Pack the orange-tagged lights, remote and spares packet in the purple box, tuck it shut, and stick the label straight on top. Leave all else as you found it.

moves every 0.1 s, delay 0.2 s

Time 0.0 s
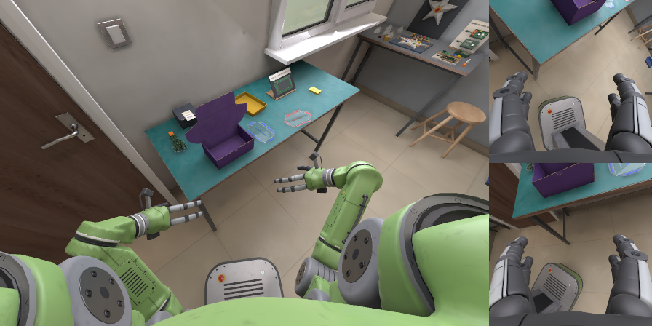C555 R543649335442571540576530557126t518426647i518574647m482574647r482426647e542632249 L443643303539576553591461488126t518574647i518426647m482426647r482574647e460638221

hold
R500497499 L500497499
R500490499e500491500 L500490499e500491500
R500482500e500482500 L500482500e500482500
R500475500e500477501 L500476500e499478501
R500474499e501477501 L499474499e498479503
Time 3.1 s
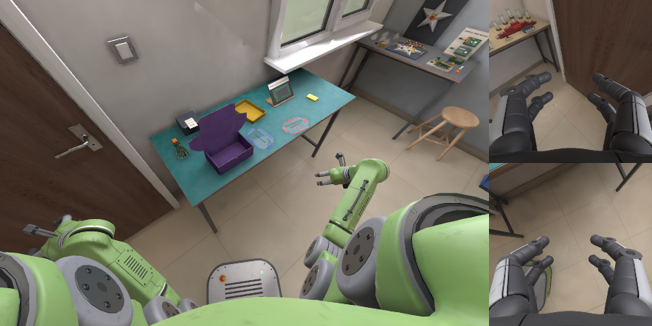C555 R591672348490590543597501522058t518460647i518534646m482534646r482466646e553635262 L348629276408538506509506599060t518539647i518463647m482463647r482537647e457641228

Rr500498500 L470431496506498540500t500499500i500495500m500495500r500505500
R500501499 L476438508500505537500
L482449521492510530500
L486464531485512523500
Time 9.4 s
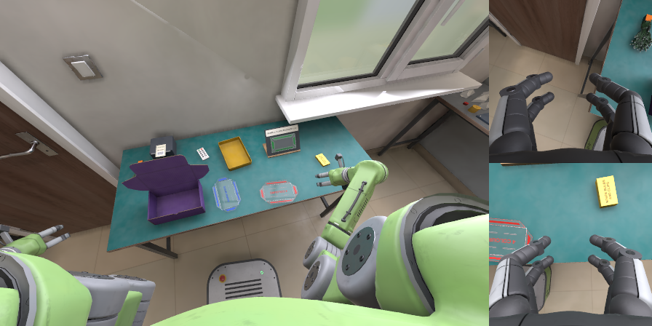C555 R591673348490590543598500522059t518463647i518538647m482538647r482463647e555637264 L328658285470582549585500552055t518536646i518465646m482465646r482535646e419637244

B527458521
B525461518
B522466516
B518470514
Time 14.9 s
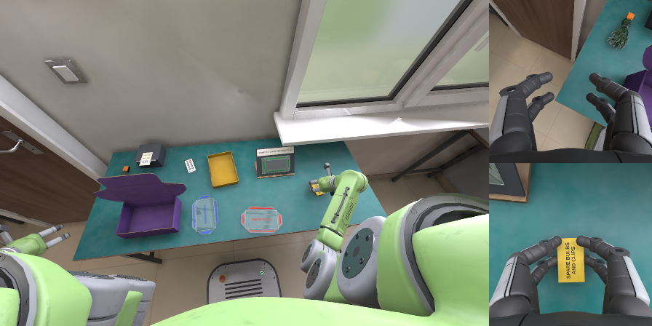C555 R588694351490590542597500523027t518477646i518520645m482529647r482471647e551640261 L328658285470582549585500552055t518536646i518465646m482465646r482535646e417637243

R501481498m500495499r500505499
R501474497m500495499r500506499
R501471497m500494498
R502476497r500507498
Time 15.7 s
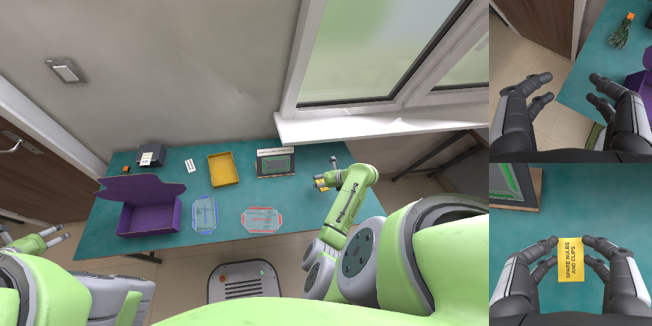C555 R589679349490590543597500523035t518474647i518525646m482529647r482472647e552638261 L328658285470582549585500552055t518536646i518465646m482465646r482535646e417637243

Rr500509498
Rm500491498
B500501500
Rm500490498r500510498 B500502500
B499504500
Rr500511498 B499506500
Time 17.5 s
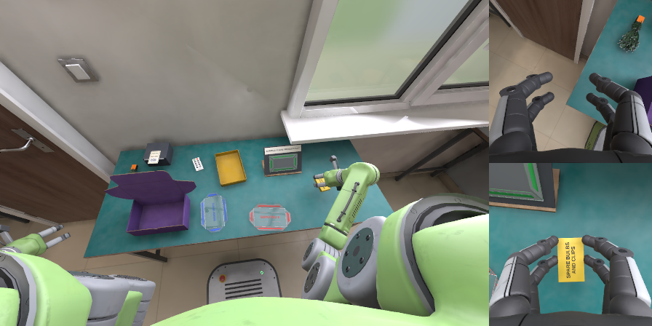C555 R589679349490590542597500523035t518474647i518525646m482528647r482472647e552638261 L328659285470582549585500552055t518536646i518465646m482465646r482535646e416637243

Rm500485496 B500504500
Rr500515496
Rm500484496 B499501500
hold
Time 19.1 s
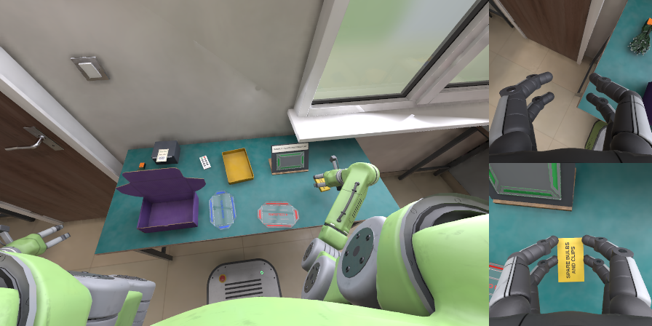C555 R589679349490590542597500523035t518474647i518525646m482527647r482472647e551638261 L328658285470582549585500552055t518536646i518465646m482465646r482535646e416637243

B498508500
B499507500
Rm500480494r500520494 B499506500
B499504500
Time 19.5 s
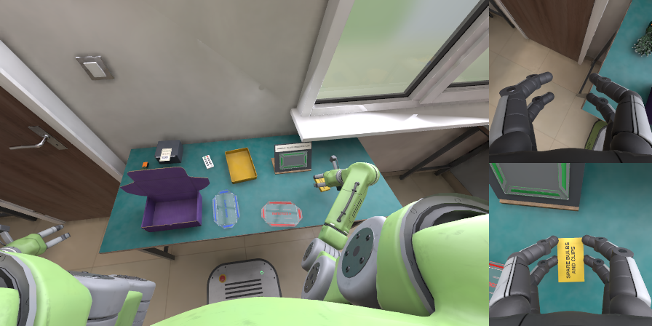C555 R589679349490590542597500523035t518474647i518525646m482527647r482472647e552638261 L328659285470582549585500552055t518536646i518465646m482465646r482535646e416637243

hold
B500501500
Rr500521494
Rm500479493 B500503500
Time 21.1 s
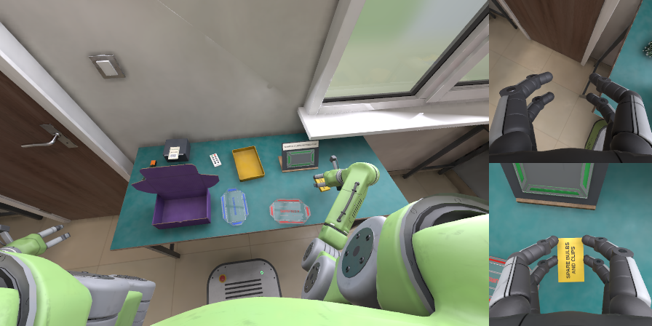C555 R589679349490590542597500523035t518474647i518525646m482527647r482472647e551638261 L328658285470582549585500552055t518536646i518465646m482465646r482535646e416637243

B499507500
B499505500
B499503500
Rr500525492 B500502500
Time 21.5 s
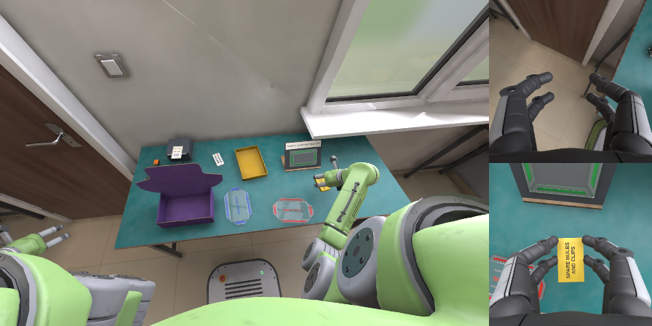C555 R589679349490590543597500523035t518474647i518525646m482527647r482472647e552638261 L328658285470582549585500552055t518536646i518465646m482465646r482535646e417637243

Rm500476492
B500501500
B500503500
Rr500526491 B499505500
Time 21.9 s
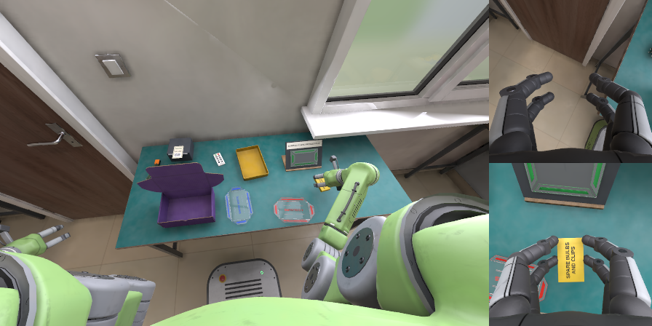C555 R589679349490590542597500523035t518474647i518525646m482527647r482473647e552638261 L328658285470582549585500552055t518536646i518465646m482465646r482535646e416637243

B499506500
B499507500
Rm500475492 B499508500
B498509500
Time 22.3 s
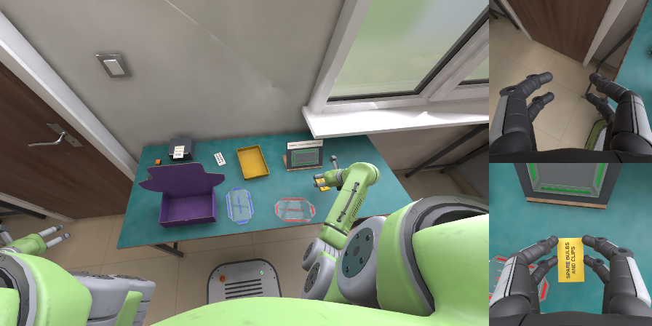C555 R589679349490590542597500523035t518474647i518525646m482527647r482473647e551638261 L328658285470582549585500552055t518536646i518465646m482465646r482535646e416637243

Rr500527491 B498510500
B498511500
B499510500
Rm500474491 B499510500
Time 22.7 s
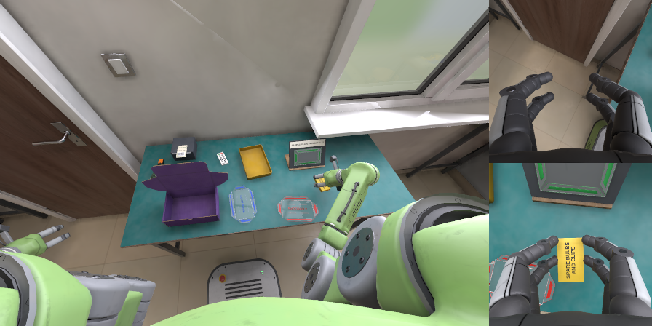C555 R589679349490590542597500523035t518474647i518525646m482527647r482473647e551638261 L328658285470582549585500552055t518536646i518465646m482465646r482535646e416637243

B499509500
Rr500527490 B498509500
Rr500528490 B498508500
B499507500
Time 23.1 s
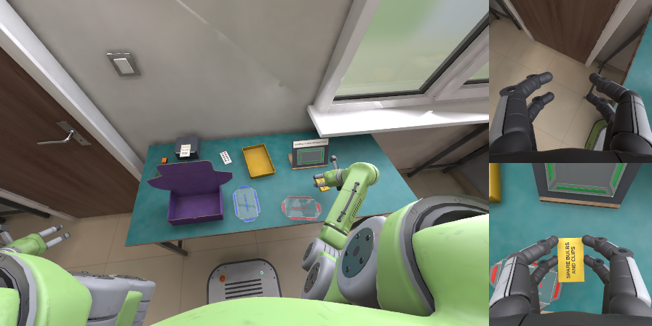C555 R589679349490590542597500523035t518474647i518525646m482527647r482473647e552638261 L328659285470582549585500552055t518536646i518465646m482465646r482535646e416637243

B500505500
Rm500473491 B500503500
B499502500
hold
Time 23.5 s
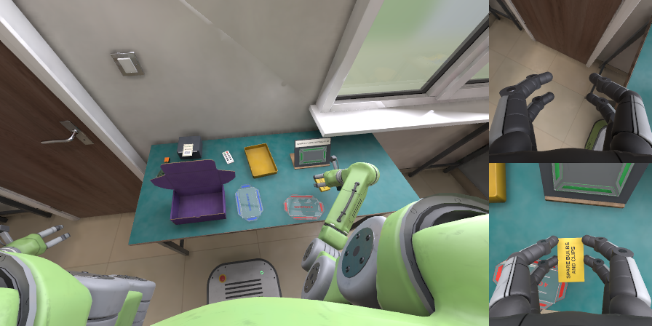C555 R589679350490590543597500523035t518474647i518525646m482527647r482473647e552638261 L328659285470582549585500552055t518536646i518465646m482465646r482535646e417637243

B500501500
Rm500473490 B500503500
Rr500529489 B499505500
Rm500472490 B499506500
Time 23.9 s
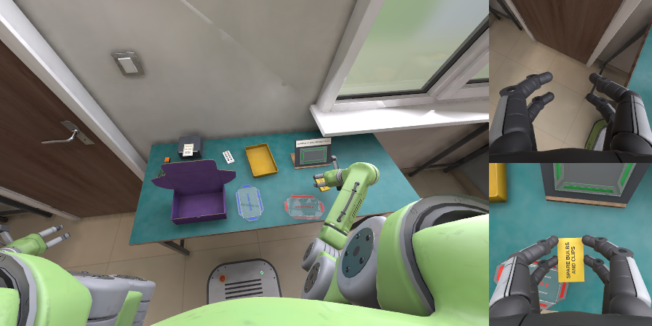C555 R589679349490590543597500523035t518474647i518525646m482527647r482473647e551638261 L328658285470582549585500552055t518536646i518465646m482465646r482535646e416637243

B499507501
B499509500
B498510500
B498510500
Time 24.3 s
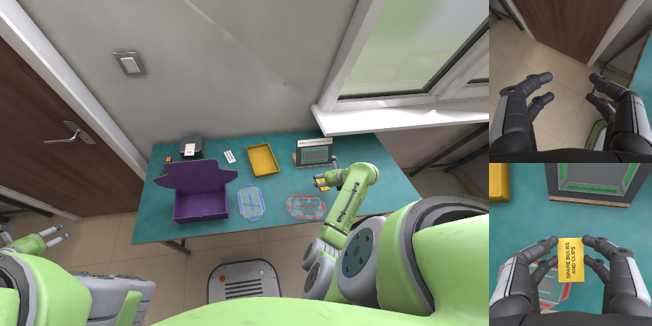C555 R589679349490590542597500523035t518474647i518525646m482527647r482473647e551638261 L328658285470582549585500552055t518536646i518465646m482465646r482535646e416637243

Rr500530489 B499510500
Rm500471490 B499510500
B498510500
Rm500471489 B498509500
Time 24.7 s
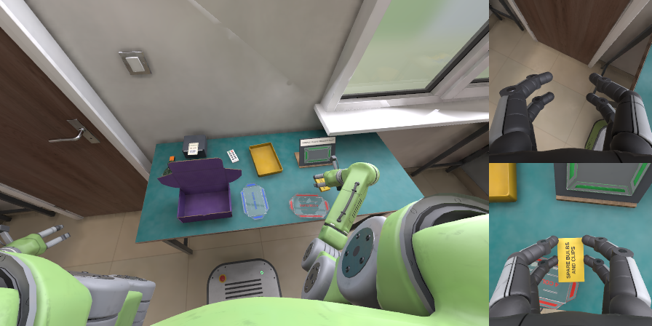C555 R589679350490590543597500523035t518474647i518525646m482527647r482473647e551638261 L328658285470582549585500552055t518536646i518465646m482465646r482535646e416637243

B499509500
B499508500
B499506500
Rm500470489 B499505500
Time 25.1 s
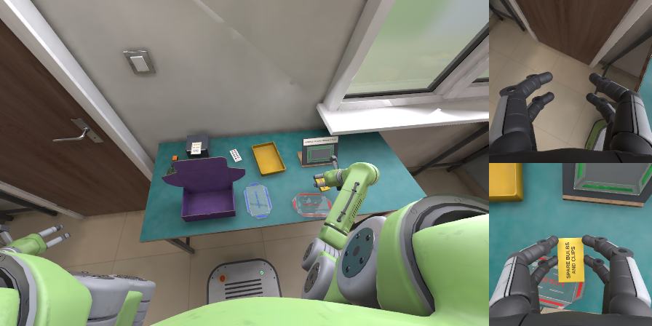C555 R589679350490590543597500523035t518474647i518525646m482527647r482473647e551638261 L328658285470582549585500552055t518536646i518465646m482465646r482535646e416637243

hold
B500502500
Rr500531488
R501500499 B500502500
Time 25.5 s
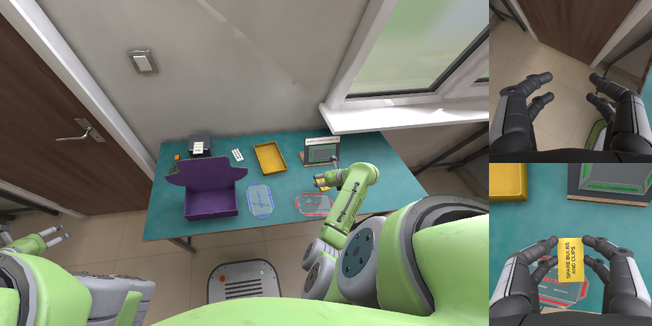C555 R589679349490590542597500523035t518474647i518525646m482527647r482473647e552638261 L328659285470582549585500552055t518536646i518465646m482465646r482535646e417637243

B499503500
Rm500469488 B499505500
B499506500
B499508500
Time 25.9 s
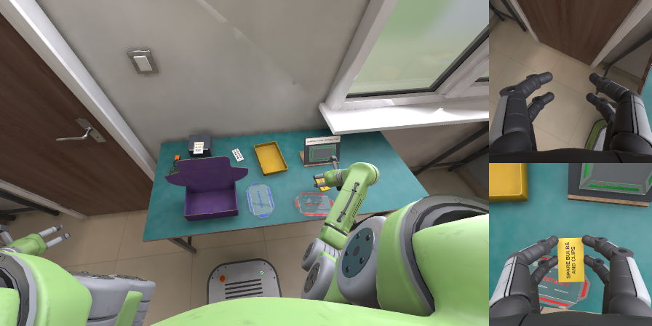C555 R588679349490590542597500523035t518474647i518525646m482527647r482473647e551638261 L328658285470582549585500552055t518536646i518465646m482465646r482535646e416637243

B499509500
B498509500
Rr500532488 B498510500
B498510500
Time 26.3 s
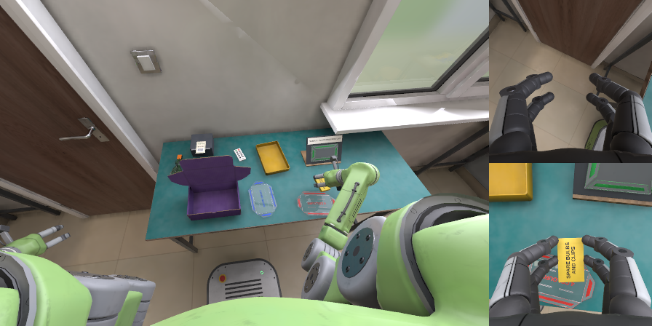C555 R589679349490590542597500523035t518474647i518525646m482527647r482473647e551638261 L328658285470582549585500552055t518536646i518465646m482465646r482535646e416637243

Rm500468488 B499510500
B499510500
Rr500532487 B499510500
Rm500468487 B498509500
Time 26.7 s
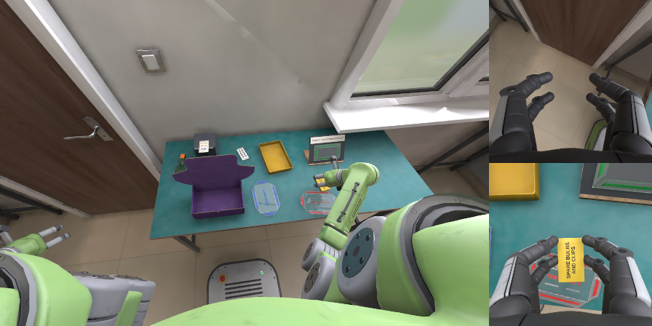C555 R589679349490590543597500523035t518474647i518525646m482527647r482473647e551638261 L328658285470582549585500552055t518536646i518465646m482465646r482535646e416637243

B499507500
B499506500
Rm500467487 B499505500
hold
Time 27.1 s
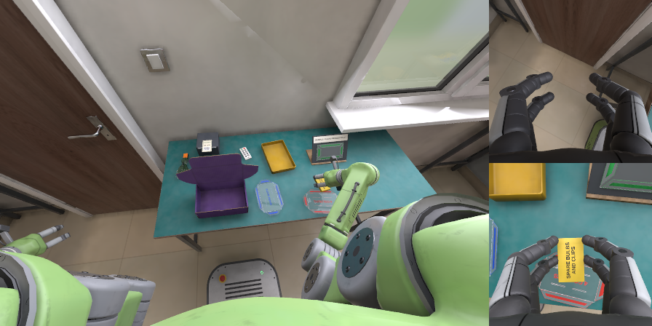C555 R589679349490590543597500523035t518474647i518525646m482527647r482473647e552638261 L328659285470582549585500552055t518536646i518465646m482465646r482535646e417637243

B500501500
hold
Rr500533487 B500502500
B499504500
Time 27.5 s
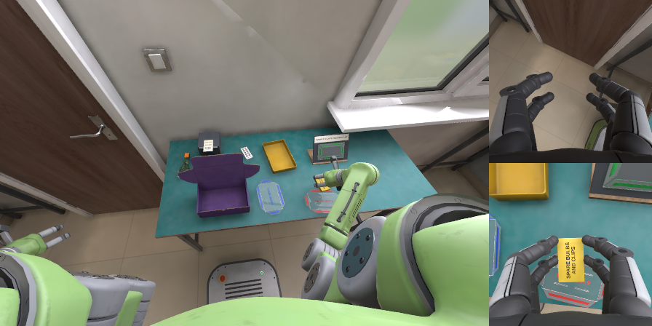C555 R589679349490590543597500523035t518474647i518525646m482527647r482473647e552638261 L328658285470582549585500552055t518536646i518465646m482465646r482535646e417637243

B499506500
Rm500466486 B499507500
B499508500
B499508500
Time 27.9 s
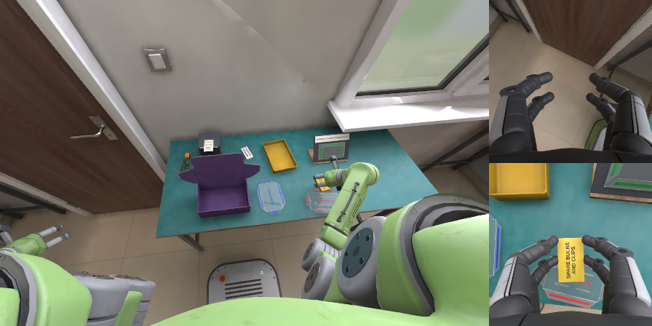C555 R588679349490590542597500523035t518474647i518525646m482527647r482473647e551638261 L328658285470582549585500552055t518536646i518465646m482465646r482535646e416637243

B499509500
B498510500
Rr500533486 B498510500
B498510500
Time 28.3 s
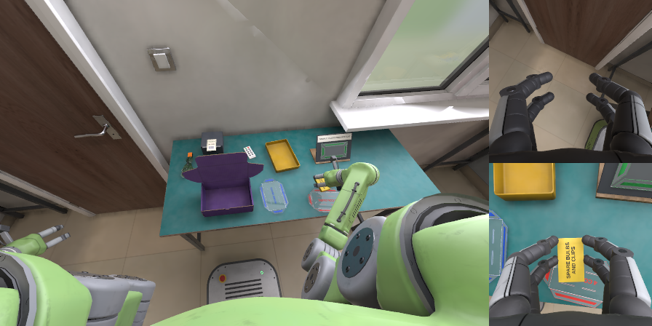C555 R589679349490590542597500523035t518474647i518525646m482527647r482473647e551638261 L328658285470582549585500552055t518536646i518465646m482465646r482535646e416637243

B499510500
B499510500
Rm500465485r500534486 B499508500
B498507500
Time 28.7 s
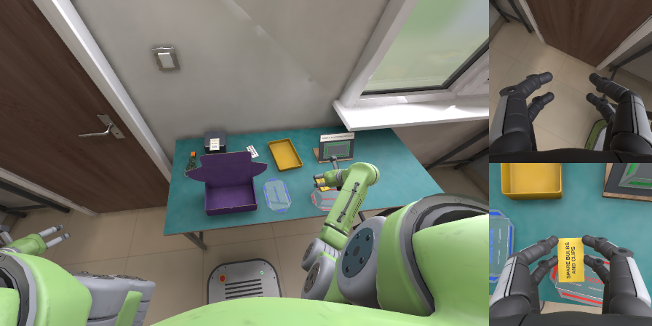C555 R589679349490590543597500523035t518474647i518525646m482527647r482473647e551638261 L328658285470582549585500552055t518536646i518465646m482465646r482535646e416637243

B499506500
B499505500
hold
hold
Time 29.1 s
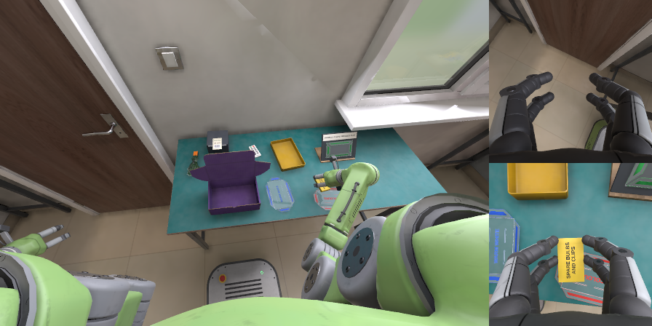C555 R589679349490590543597500523035t518474647i518525646m482527647r482473647e552638261 L328658285470582549585500552055t518536646i518465646m482465646r482535646e416637243

B500501500
Rm500464485 B500503500
B500504500
B499505500
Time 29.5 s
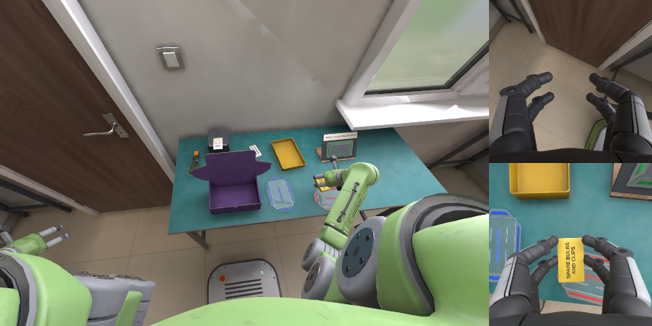C555 R588679349490590542597500523035t518474647i518525646m482527647r482473647e551638261 L328658285470582549585500552055t518536646i518465646m482465646r482535646e416637243

B499507500
B499508500
B499509500
Rr500535485 B498510500
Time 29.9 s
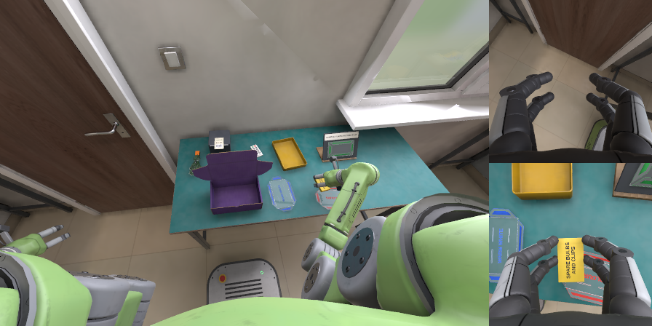C555 R589679349490590542597500523035t518474647i518525646m482527647r482473647e551638261 L328658285470582549585500552055t518536646i518465646m482465646r482535646e416637243

Rm500464484 B498510500
B498510500
B498510500
B499510500
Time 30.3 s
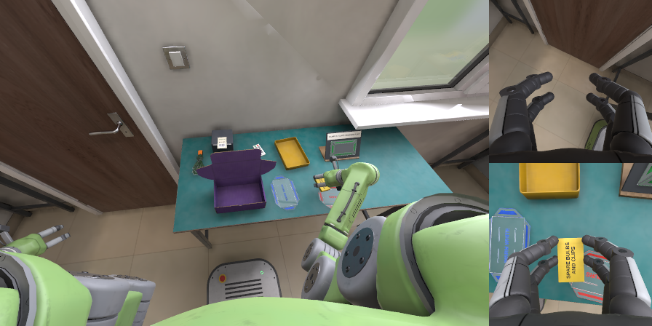C555 R589679349490590542597500523035t518474647i518525646m482527647r482473647e551638261 L328658285470582549585500552055t518536646i518465646m482465646r482535646e416637243

B499509500
B499508500
B499507500
B499506500
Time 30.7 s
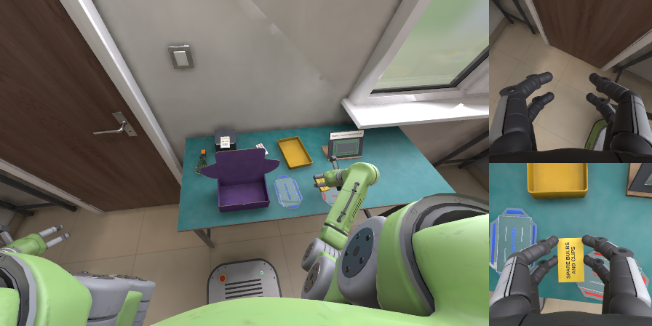C555 R589679349490590542597500523035t518474647i518525646m482527647r482473647e551638261 L328658285470582549585500552055t518536646i518465646m482465646r482535646e416637243

B499504500
Rm500463484
Rr500536485 B500501500
B500501500
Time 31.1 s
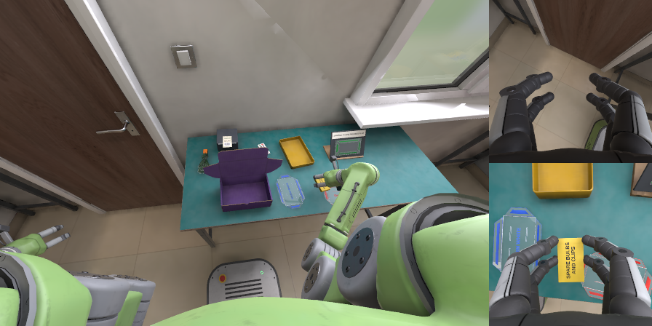C555 R589679349490590542597500523035t518474647i518525646m482527647r482473647e552638261 L328659285470582549585500552055t518536646i518465646m482465646r482535646e417637243

B500503500
B499504500
B499506500
Rr500536484 B499508500
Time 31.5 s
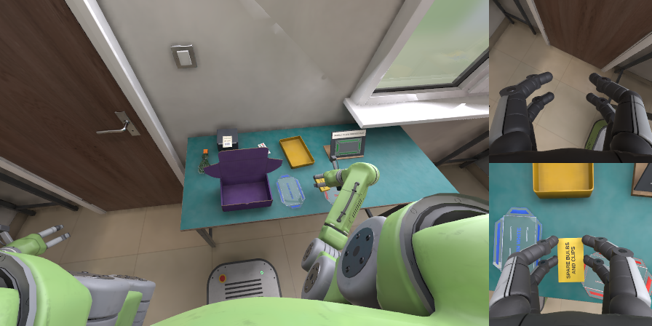C555 R588679349490590542597500523035t518474647i518525646m482527647r482473647e551638261 L328658285470582549585500552055t518536646i518465646m482465646r482535646e416637243

B499510500
B498511500
B498512500
B498513500
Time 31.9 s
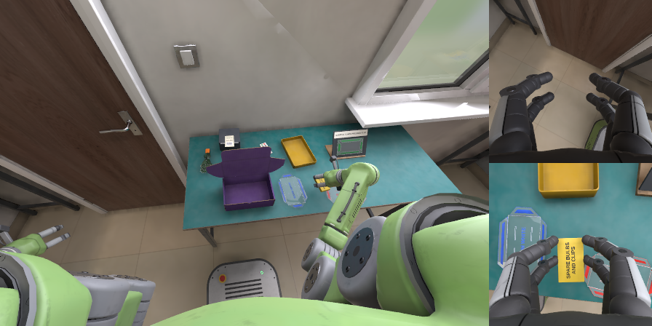C555 R589679349490590542597500523035t518474647i518525646m482527647r482473647e551638261 L328658285470582549585500552055t518536646i518465646m482465646r482535646e416637243

B498514500
B497515500
B497516500
B497516500
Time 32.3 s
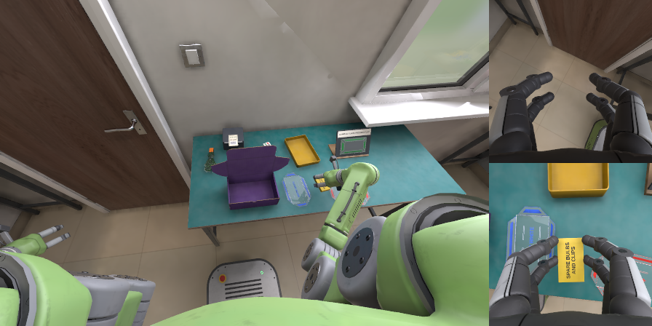C555 R589679349490590542597500523035t518474647i518525646m482527647r482473647e551638261 L328658285470582549585500552055t518536646i518465646m482465646r482535646e416637243

B498516500
B498517500
B497518500
B497517500
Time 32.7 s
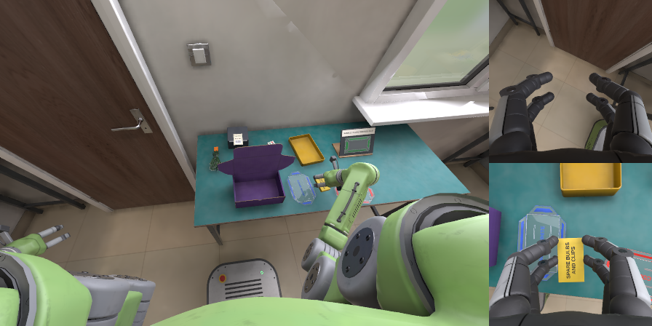C555 R589679349490590543597500523035t518474647i518525646m482527647r482473647e551638261 L328658285470582549585500552055t518536646i518465646m482465646r482535646e416637243

B497516501
B498516501
B498516500
B498515499
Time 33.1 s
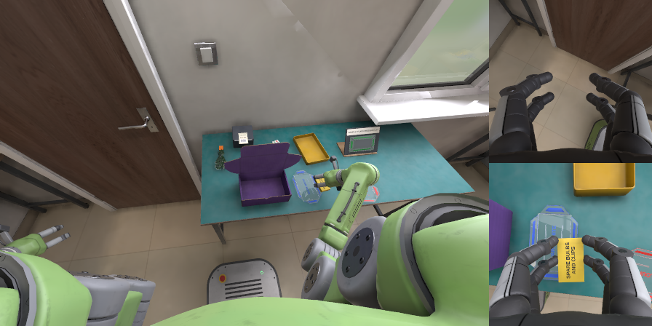C555 R589679349490590542597500523035t518474647i518525646m482527647r482473647e551638261 L328658285470582549585500552055t518536646i518465646m482465646r482535646e416637243

Rr500537484 B497514500
B498513500
B498512500
B498510500
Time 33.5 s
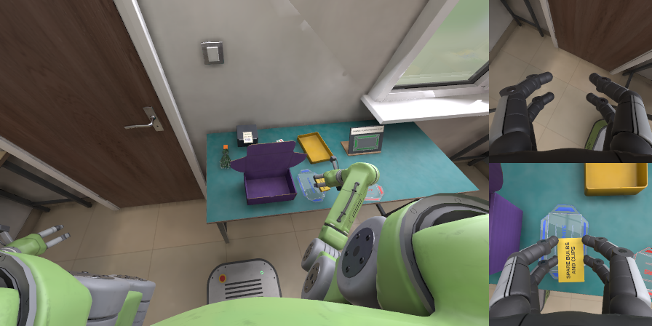C555 R589679349490590542597500523035t518474647i518525646m482527647r482473647e551638261 L328659285470582549585500552055t518536646i518465646m482465646r482535646e416637243

B498509500
B499507500
B500506500
B500504500
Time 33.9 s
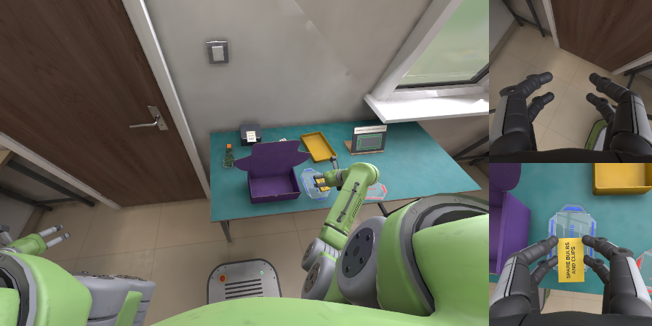C555 R589679349490590543597500523035t518474647i518525646m482527647r482473647e552638261 L328658285470582549585500552055t518536646i518465646m482465646r482535646e416637243

hold
hold
hold
R496496498
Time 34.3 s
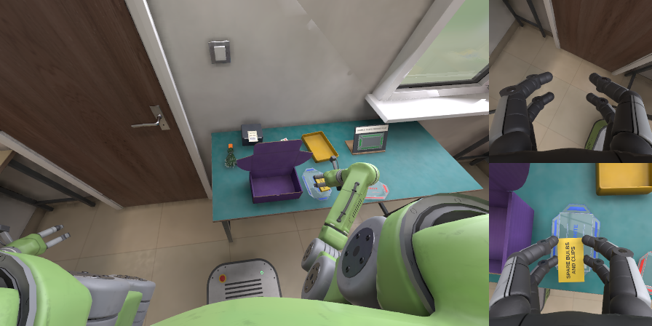C555 R589679349490590542597500523035t518474647i518525646m482527647r482473647e552638261 L328659285470582549585500552055t518536646i518465646m482465646r482535646e417637243

R488491496500501500500
R478483494500503500500
R469478492500504500500
R462477492500503500500
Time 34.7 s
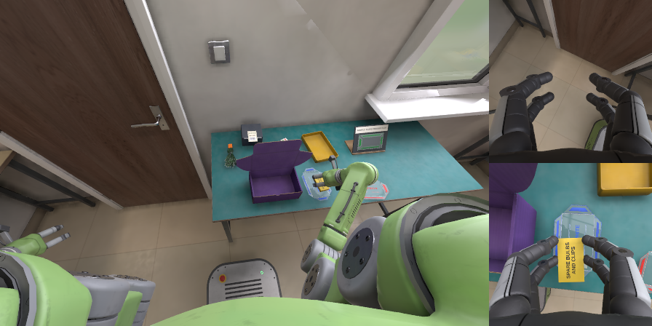C555 R585676349490590542598500522035t518474647i518525646m482527647r482473647e549638258 L328658285470582549585500552055t518536646i518465646m482465646r482535646e416637243

R458481494500503501500
R456488497500502501500
R454494500
R452498501500501501500
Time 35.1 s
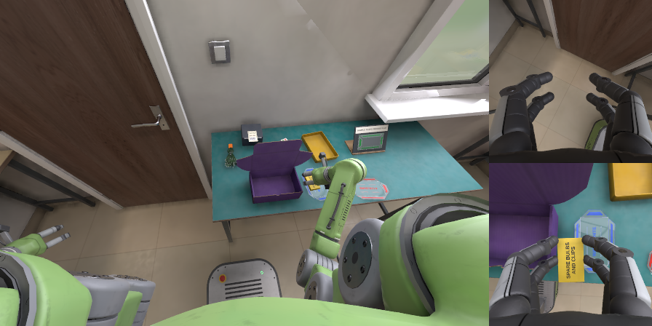C555 R569668346493590543599500516035t518474647i518525646m482527647r482473647e545637252 L328659285470582549585500552055t518536646i518465646m482465646r482535646e417637243

R451499501
R451499501
R451499502
R453500501500501500500
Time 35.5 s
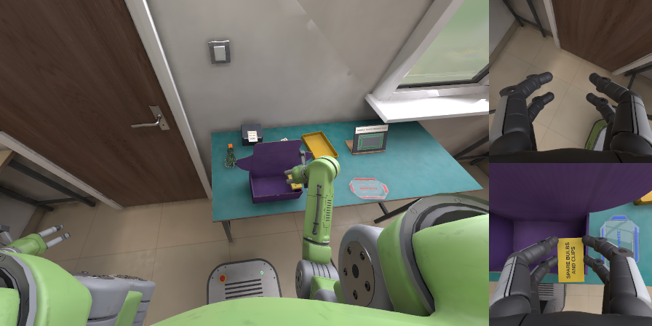C555 R547667347494590543599500515035t518474647i518525646m482527647r482473647e543636248 L328658285470582549585500552055t518536646i518465646m482465646r482535646e417637243

R457500501e500502505
R468499501e499502505
R480499500e499501504
R491499500e499500501
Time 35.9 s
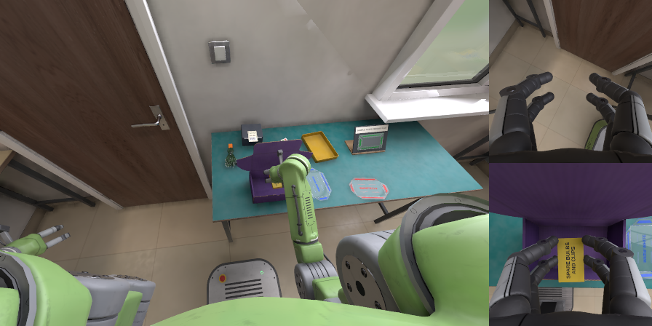C555 R528666349495590543599499514035t518474647i518525646m482527647r482473647e543636250 L328658285470582549585500552055t518536646i518465646m482465646r482535646e417637243

Re500502500
hold
R502500499500500501500
R502501499
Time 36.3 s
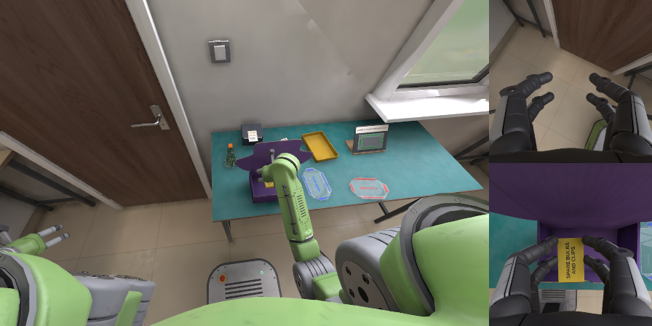C555 R524666349494590543599499514035t518474647i518525646m482527647r482473647e543636251 L328658285470582549585500552055t518536646i518465646m482465646r482535646e417637243

R502507502
R502516504
R502528506
R502536506501500501500
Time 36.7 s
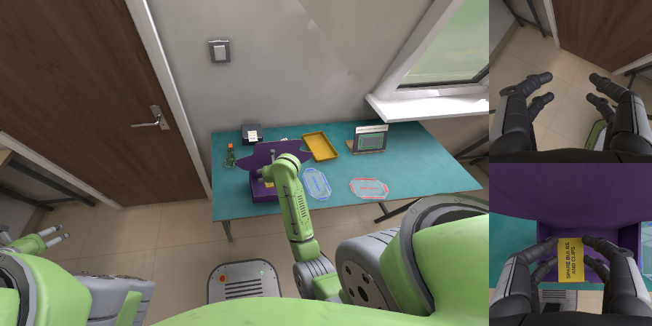C555 R524668350494590543599500514035t518474647i518525646m482527647r482473647e543637251 L328658285470582549585500552055t518536646i518465646m482465646r482535646e417637243

R501539504
R501537501
R501529499
R501520499
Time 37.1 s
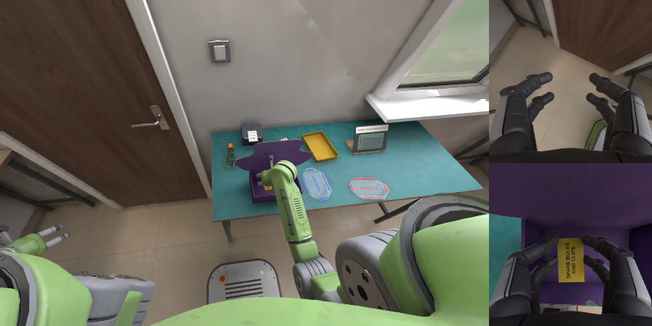C555 R524684352493590543599501514035t518474647i518525646m482527647r482473647e543639250 L328658285470582549585500552055t518536646i518465646m482465646r482535646e417637243

R501512499
R500507499
R501503499
R501501499
